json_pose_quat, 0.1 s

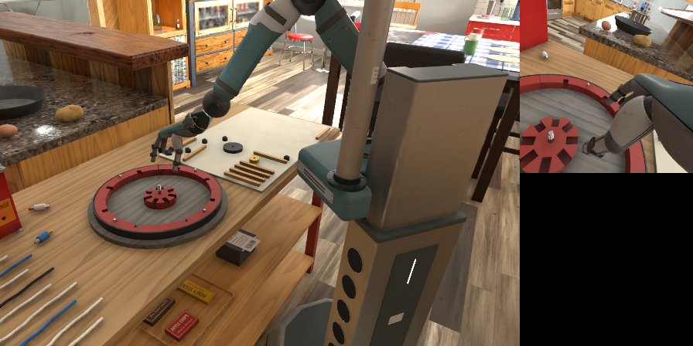R 325 521 94, -19 33 -92, 83 56 3, 48, tips 16 5 125, 15 92 126, 6 44 74. Base. Camera -662 643 617, 80 -34 -49, -37 -93 5
{"arm": {"position": [0.325, 0.521, 0.094], "rotation": [0.165, -0.459, -0.867, -0.102], "gripper": 0.048, "thumb": [0.016, 0.005, 0.125], "index": [0.015, 0.092, 0.126], "middle": [0.006, 0.044, 0.074]}, "base": [0.000, 0.000, 0.000]}

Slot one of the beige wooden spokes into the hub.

{"arm": {"position": [0.383, 0.497, 0.095], "rotation": [0.122, -0.461, -0.875, -0.085], "gripper": 0.034, "thumb": [0.016, 0.017, 0.125], "index": [0.015, 0.081, 0.126]}}
